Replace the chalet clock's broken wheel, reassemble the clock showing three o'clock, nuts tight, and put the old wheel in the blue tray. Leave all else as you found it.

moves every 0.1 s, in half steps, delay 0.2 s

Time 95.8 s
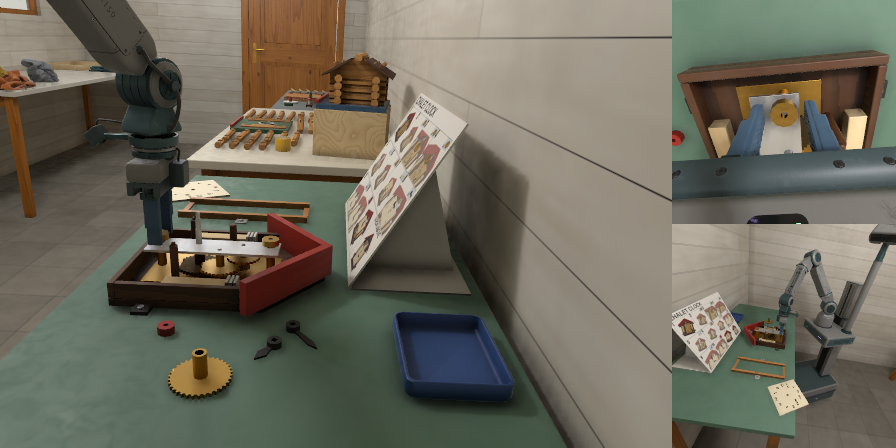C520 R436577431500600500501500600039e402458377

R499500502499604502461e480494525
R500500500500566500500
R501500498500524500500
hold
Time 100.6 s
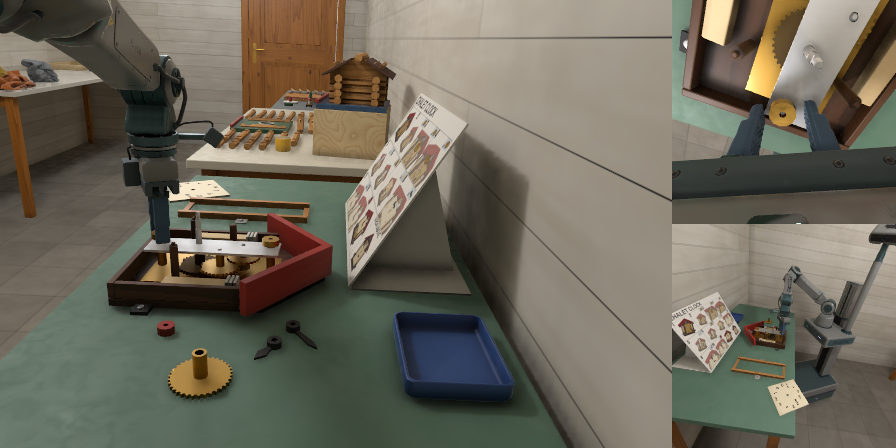C520 R436577430500600500536500407039e428488348

R500500500499612502500e477462523
R500500500500612500500
R498498499500612500500
R500498500499612502500e472462529
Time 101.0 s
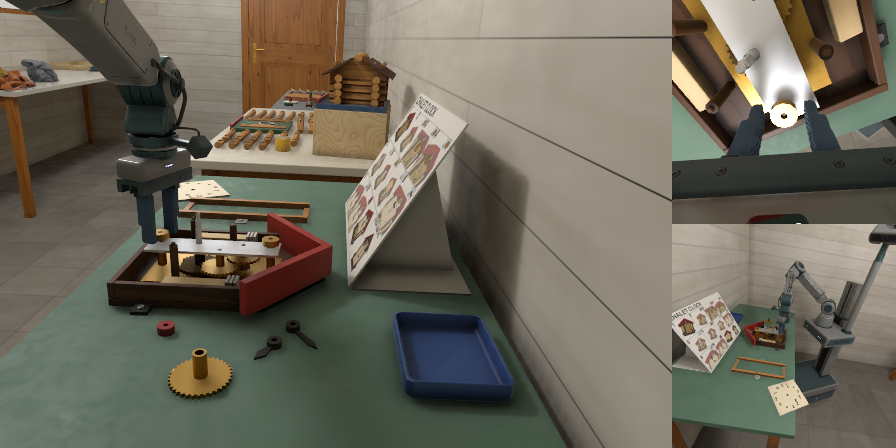C520 R436577431500600500453500412039e423479353

R500500503499612502500
R500500500500612500500e471468530
R498500499500612500500
R498500499499612502500
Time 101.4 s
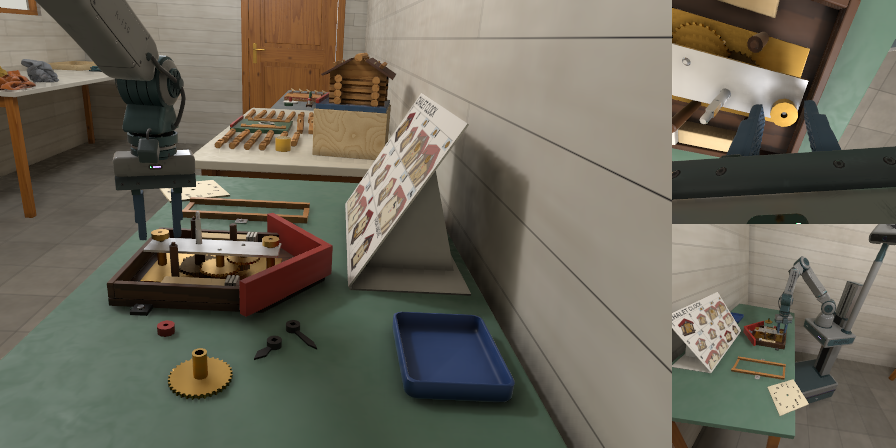C520 R436577431500600500403500476039e417471360

R502500501499612502500
R502500501500612500500e472476532
R500500500500612500500
R498500499500614500500
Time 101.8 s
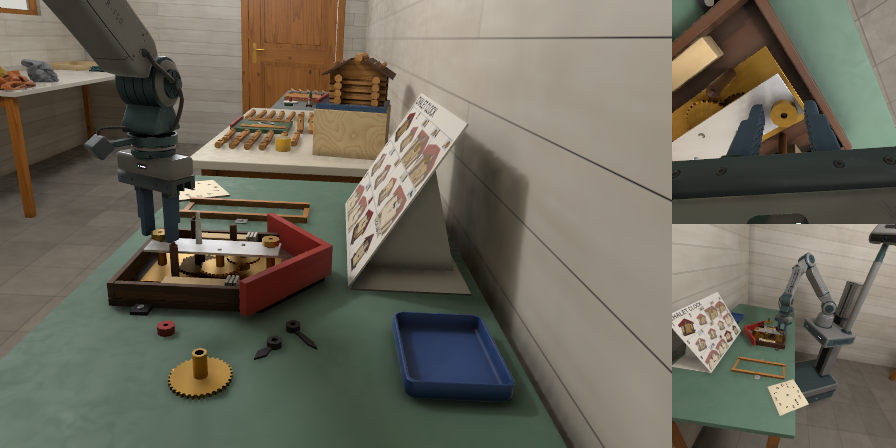C520 R435577431500600500418500557039e410464367

R500498500500614500500e474482530
R500498500500612500500
R501500498499612502500
R499500502499612502500
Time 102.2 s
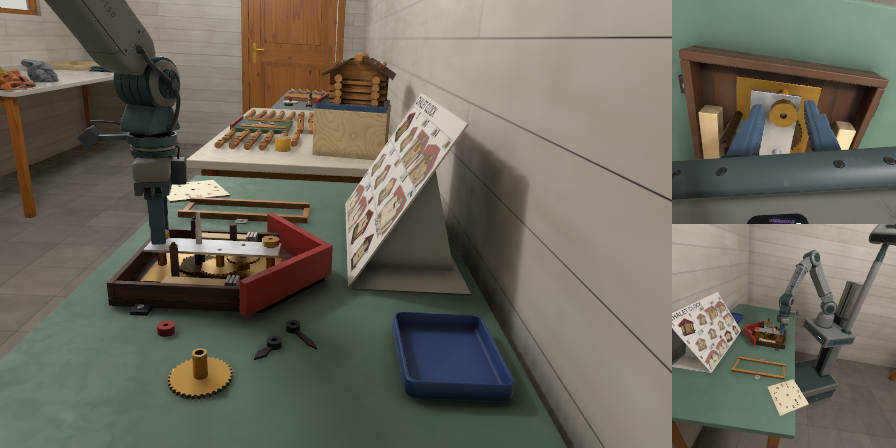C520 R435577431500600500488500599039e404459374

R500500500500612500500
R500500500500604500461e482492521
R500500500500564500500
R501500498500522500500
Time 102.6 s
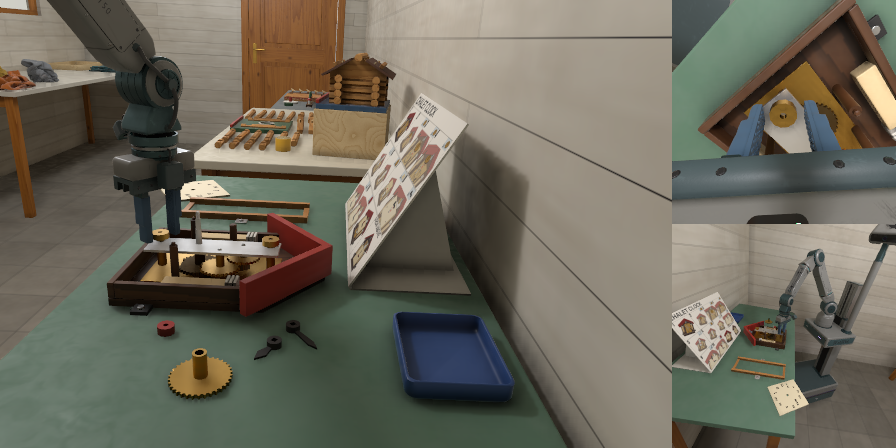C520 R436577431500600500567500575039e398456381

hold
R501500498500492500500
R500500500500454500500
R500500500501410498500
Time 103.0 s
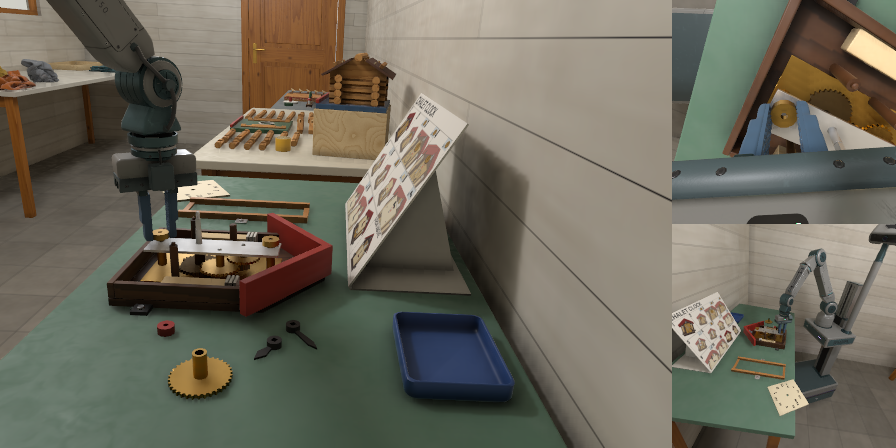C520 R435577431500600500585500552024e397456382

R500500500501390498500
R500500500501388498500e526512467
R500500500501388498500
R500500500501386498500
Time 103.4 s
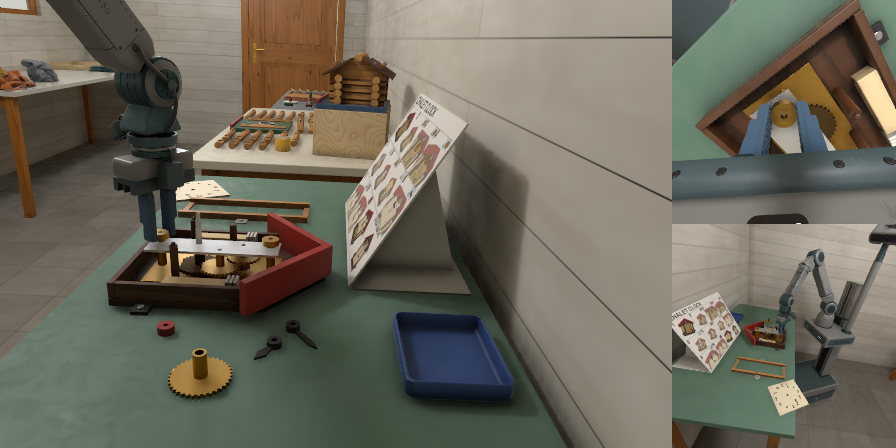C520 R435577431500600500545500589024e400457379

R500500500501388498500e529518464
R500498500503388500500
R502498501502388501500
R502498501500388500500
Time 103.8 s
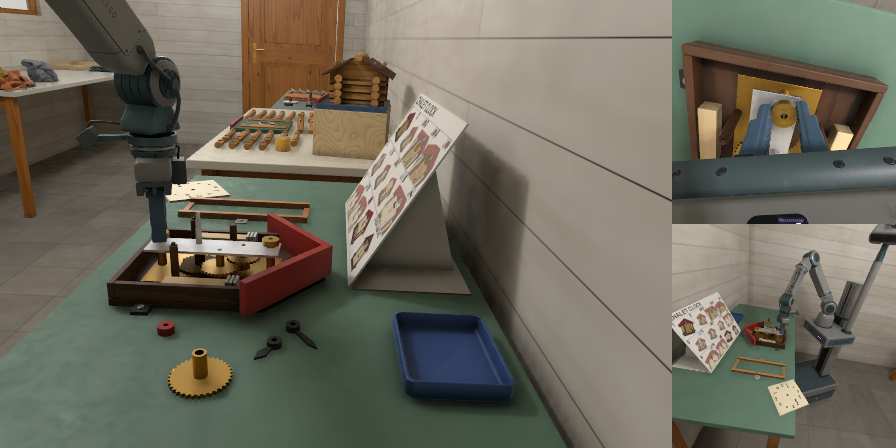C520 R435577431500600499463501593024e406460372

R502498501501388498500e530528463
R500498500503386500500
R500498500503386500500
R500498500501388498500
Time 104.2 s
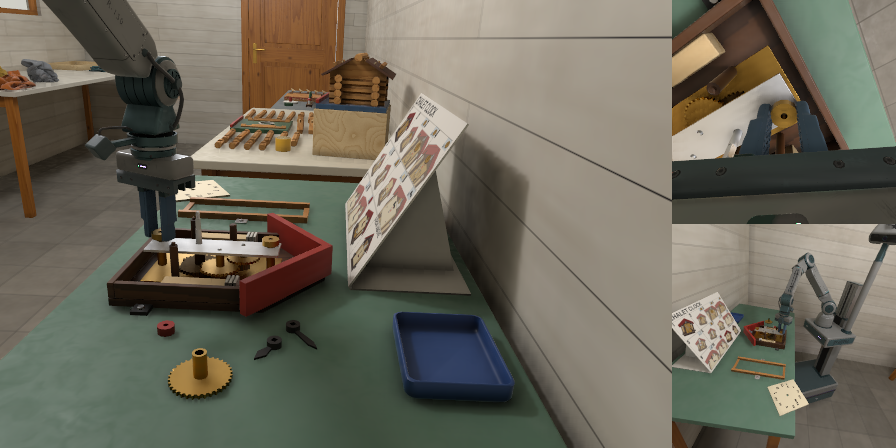C520 R435577430500600499406500534024e412466364

R500498500501388498500e532538467
R500498500501388498500
R500498500501388498500
R500498500501388498500e528542471
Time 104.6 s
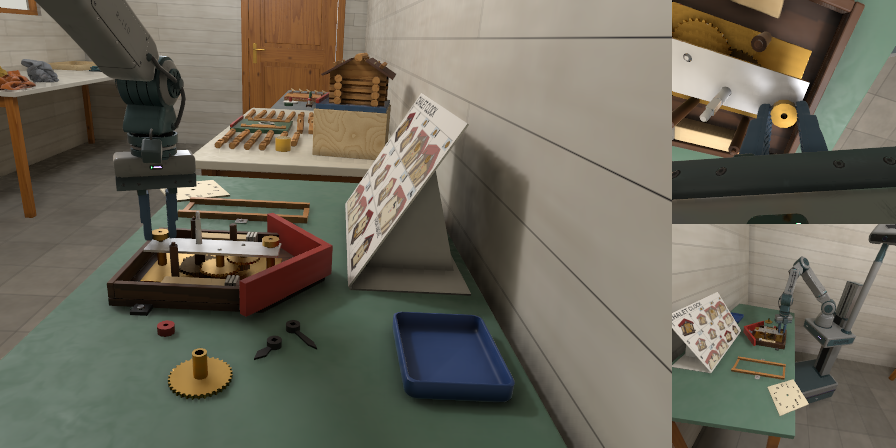C520 R435577430500600499408500461024e419473357

R500496500503386500500
R500496500503386500500
R500496500501388498500e523542477
R500496500501388498500
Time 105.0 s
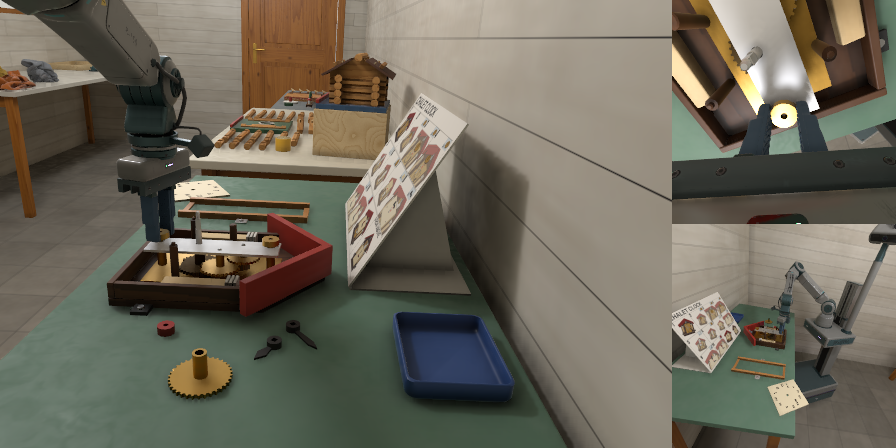C520 R436577431500600500478500402024e425482351

R500496500503388500500
R500496497501388498500e517540483
R500496497501388498500
R500496497502394501500
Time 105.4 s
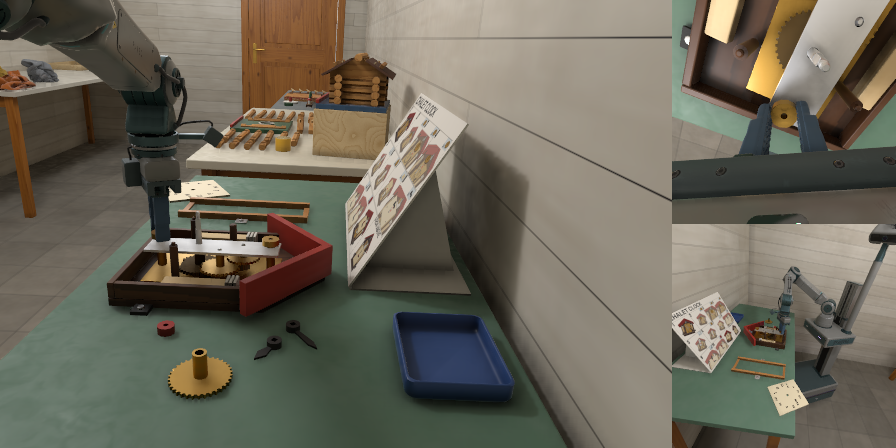C520 R435577431500600499558500419024e430491348

R500496497500434500500
R500496497500476500500
hold
hold
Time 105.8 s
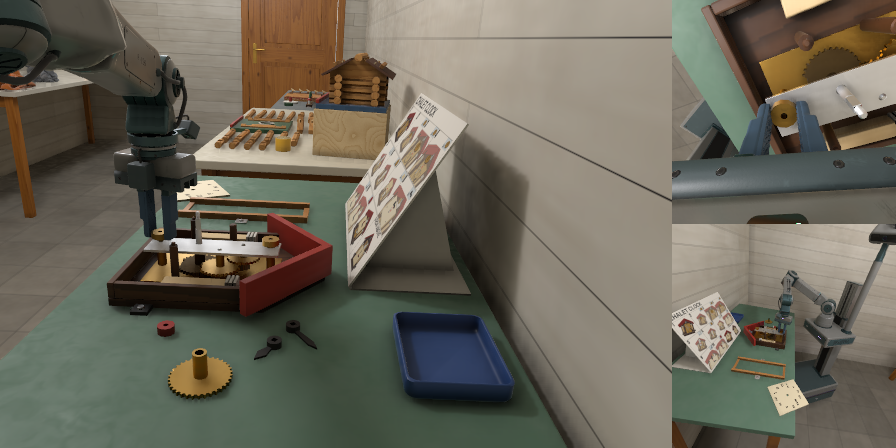C520 R435577431500600500597500476024e433498346

R501496496500502500515
R501496498
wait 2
R500498497
hold
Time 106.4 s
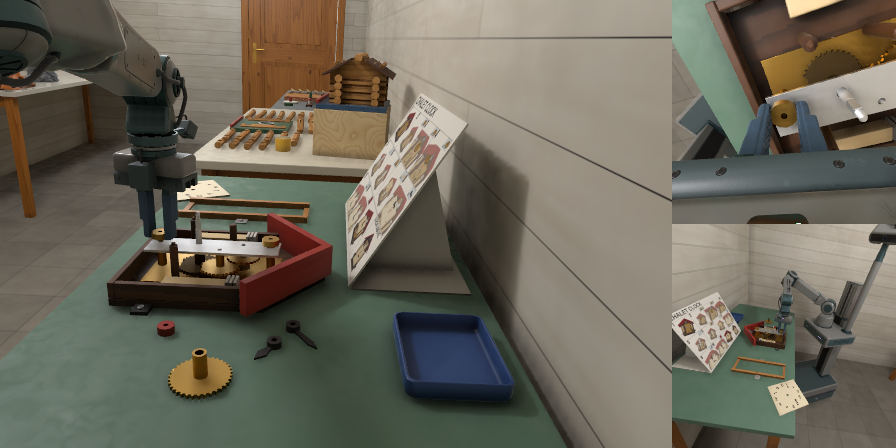C520 R436577431500600500598500478032e433498346

R498502499500508500500e501506498
R500500500500548500500e496492502
R499500502502590501500
R499500502500610500500
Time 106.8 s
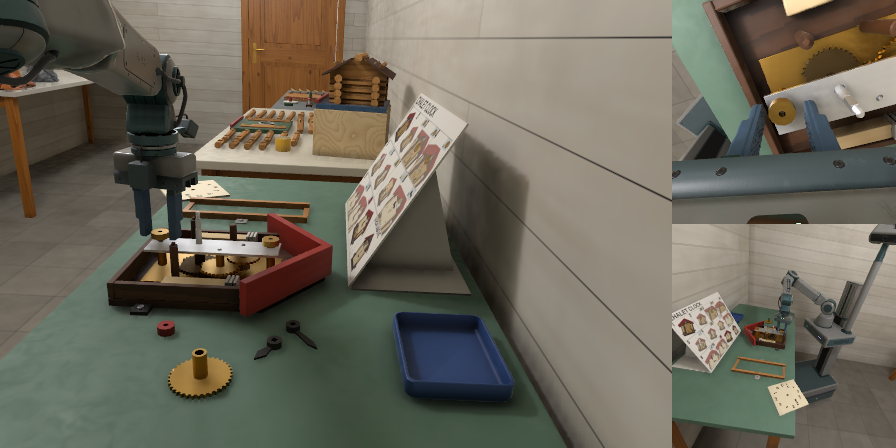C520 R436577430500600500597500475039e433498345

R500500500499614502500e482460514
R500498500499614502500
R500500500500614500500e481462515
R499500502500614500500
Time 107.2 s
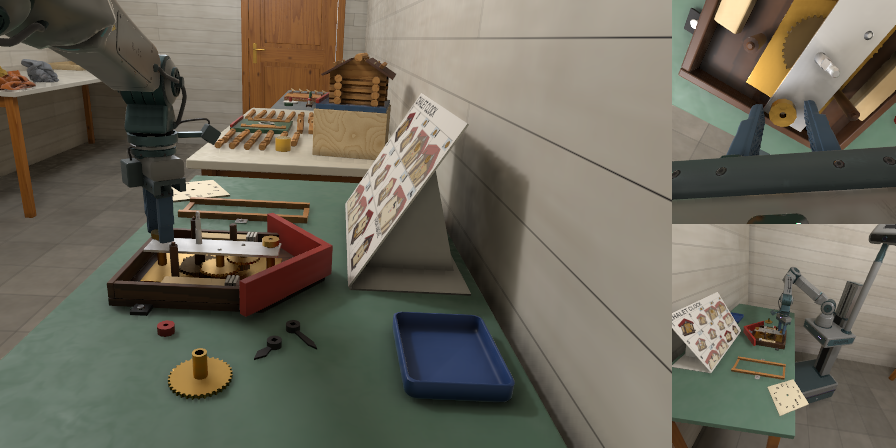C520 R436577431500600500554500416039e429490348

R500500500500614500500
R500498500499614502500e476458521
R497498500499614502500
R500500500500614500500
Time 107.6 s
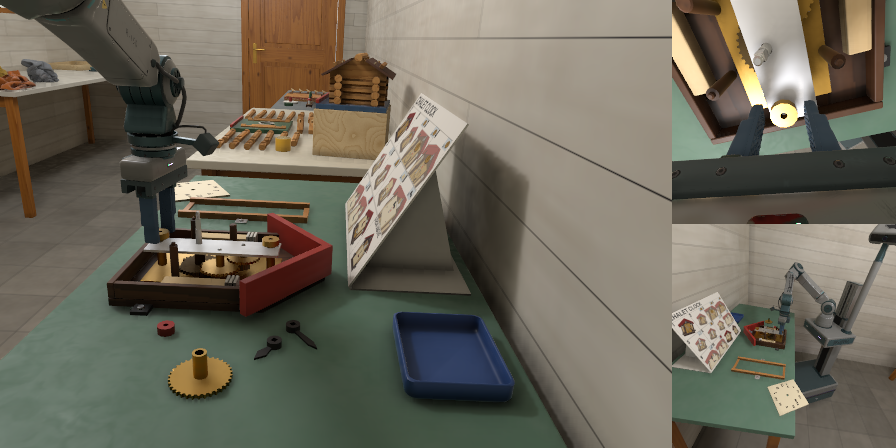C520 R436577431500600500471500404039e424481352

R500500500500614500500e472462526
R500500500500614500500
R501500498499614502500
R499500502499614502500e469468532
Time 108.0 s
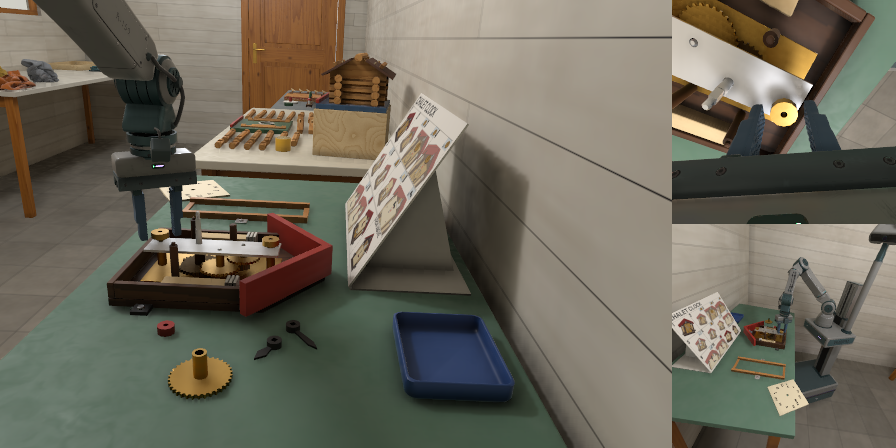C520 R435577431500600500409500459039e418472358

R499500502500614500500
R501500498500614500500
R500498500500614500500e471474530
R500498500500614500500
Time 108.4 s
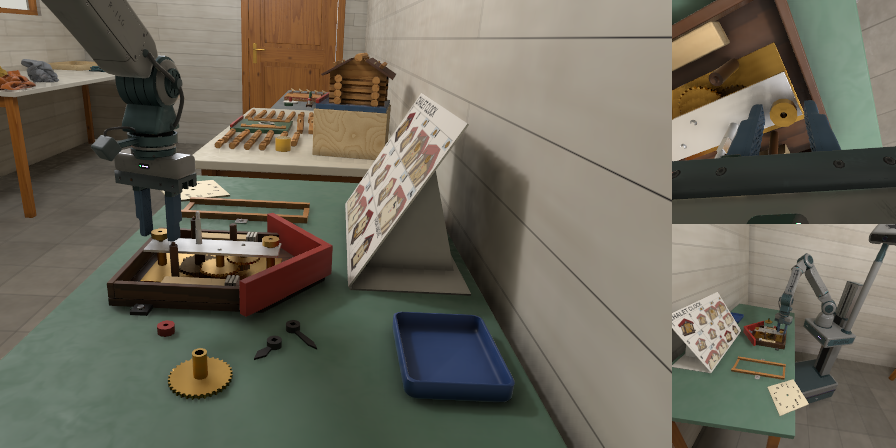C520 R435577431500600500405500532039e412465365

R500500500500612503500
R500500500500612503500
R500500500500606500461e475486529
R498500499498566499500
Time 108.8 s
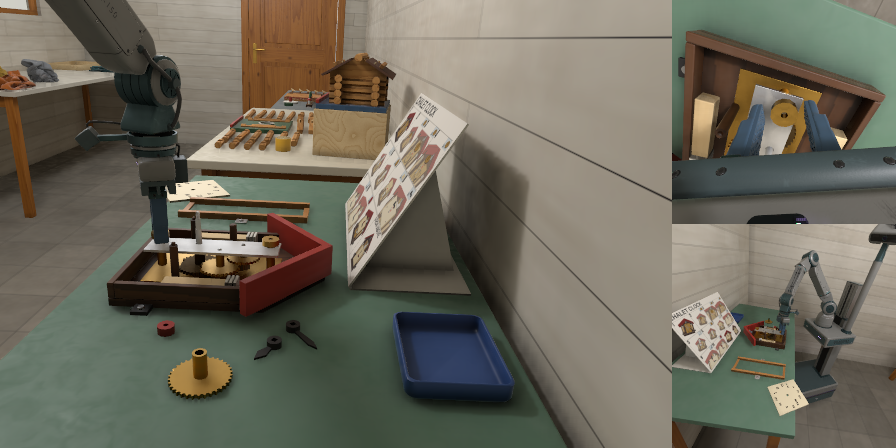C520 R435577431500600500472500596039e405460372

R498500499500524500500
R500500500
R500500500500492500500
R500500500500450500500
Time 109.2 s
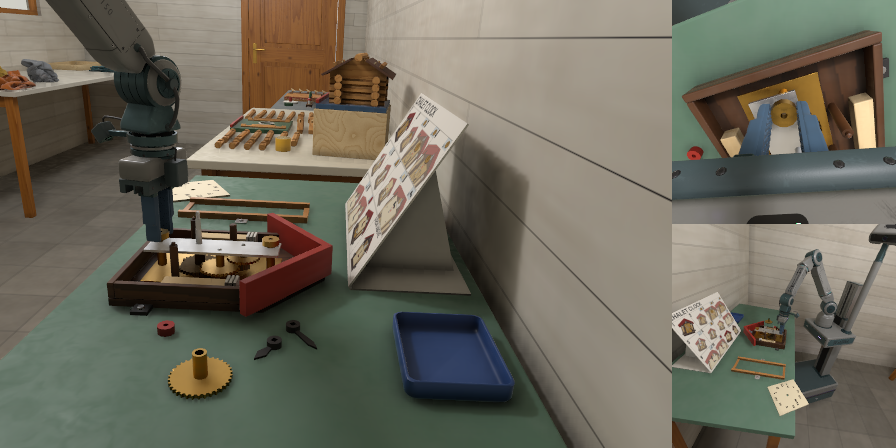C520 R435577431500600500523500597024e402458376

R500500500500408500500
R500500500500388500500e530518465
R500500500501384498500
R500500500501384498500
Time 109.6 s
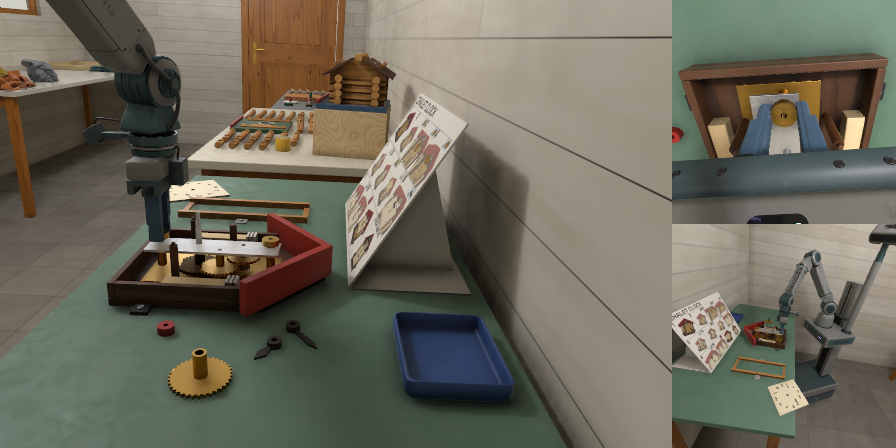C520 R435577431500600500498500600024e404459374

R500498500501384498500e533528462
R500498500500384500500
R500498500501384498500
R500498500501384498500e532534464
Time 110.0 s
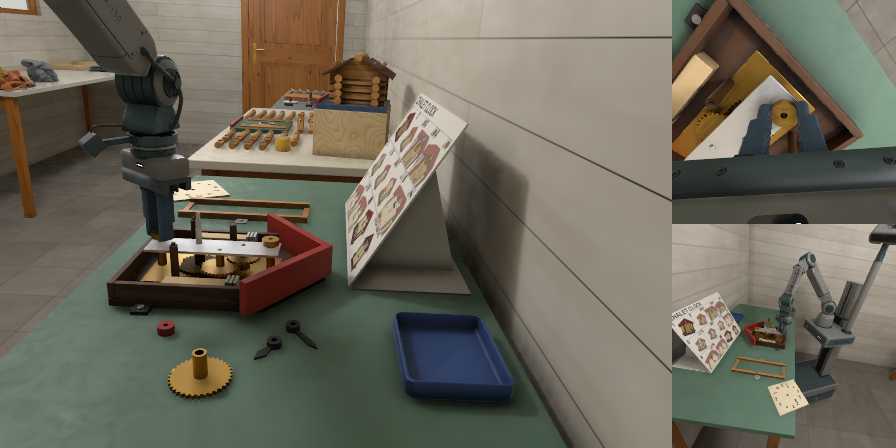C520 R435577431500600500416500555024e411464366

R500498500501384498500
R500498500501384498500
R500498500501384498500e531542468
R500498500501384498500
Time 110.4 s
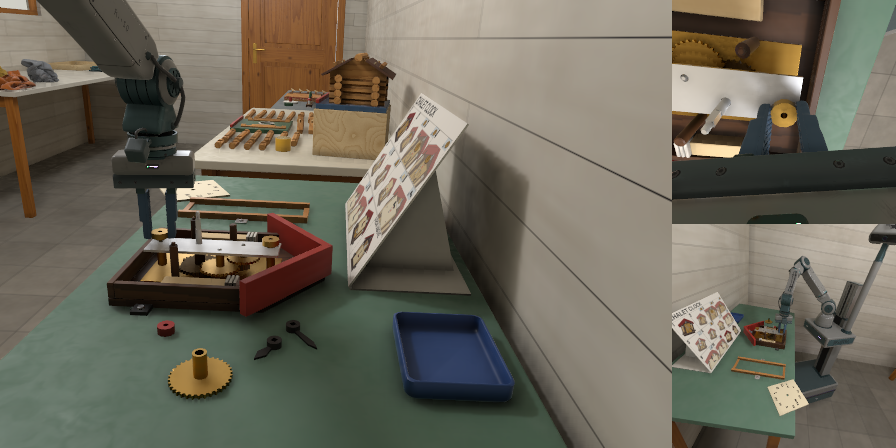C520 R435577431500600500404500471024e418472358

R500498500501384498500
R500498500501384498500e527544473
R500498500501384498500
R500496500502384501500
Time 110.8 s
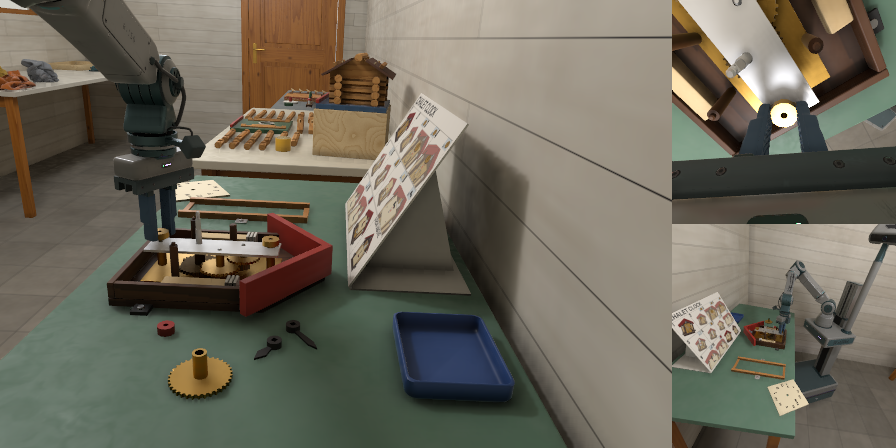C520 R435577431500600499461500408024e424480352

R501494498502384501500e521542479
R501492498501382498500
R500492500501390498500e516538482
R500498500500432500500
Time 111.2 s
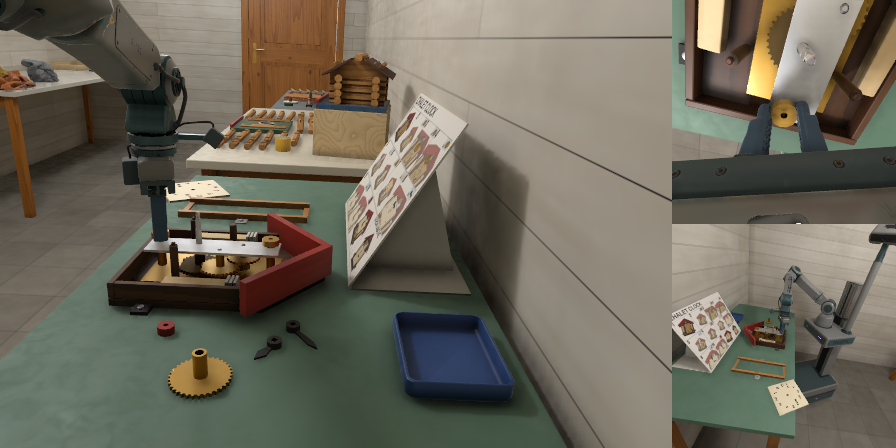C520 R435577431500600499545499411024e429490348

hold
hold
R498500499500500500500
hold
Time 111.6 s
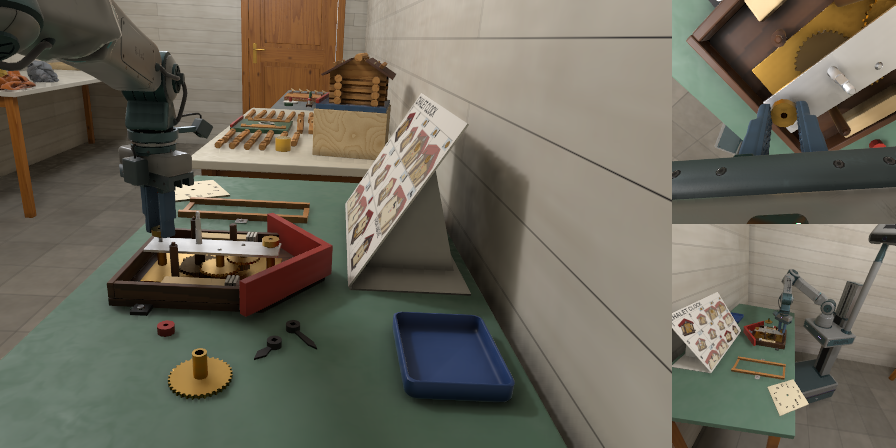C520 R436576431500600500584500445024e431495346

R500498500
R500482500500502500500
R502466504500510500500
R507460522500538500500
R514462542500568500500e491468543
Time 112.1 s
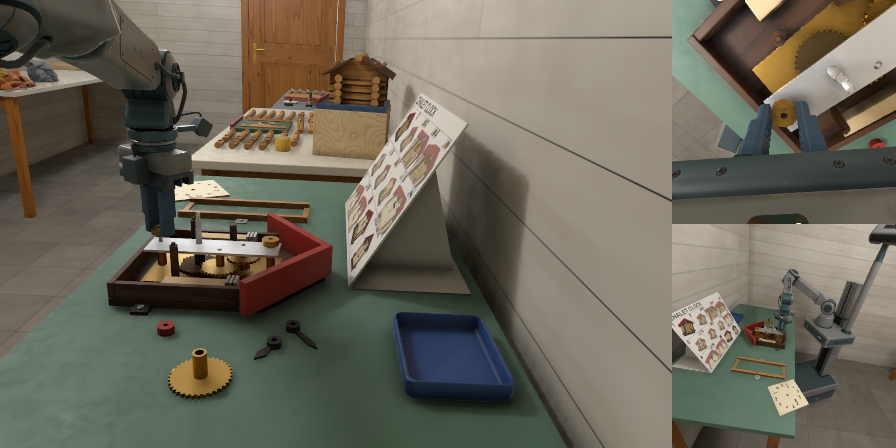C520 R435575431500600500584500445024e431494346

R519474557499590502500e495470560
R521488564499602502500e495474570
R521500567500606500500e495480575
R521508567500606500500e495486573
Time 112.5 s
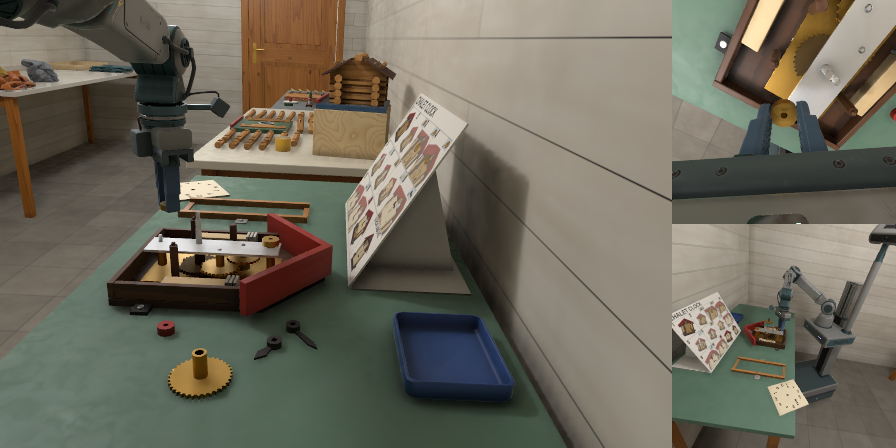C520 R438567438500600500551500414024e429488354

R523516562500606500500e496492574
R521526561500608500500e495500573
R519534557498608499500e496506571
R518540553500608500500e497510567
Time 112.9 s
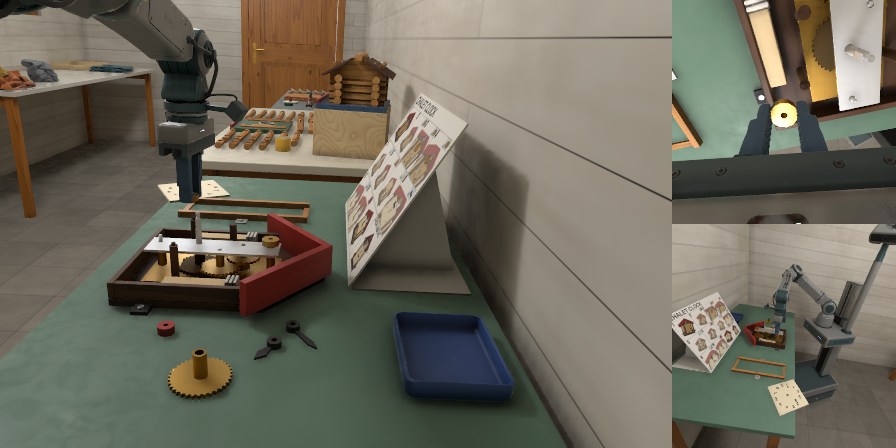C520 R443569453499600500474500403024e428485370

R516550546500606500500e497514561
R514558539500600500500e498520557
R509564526500570500500e503526542
R504564514500536500500e507528528
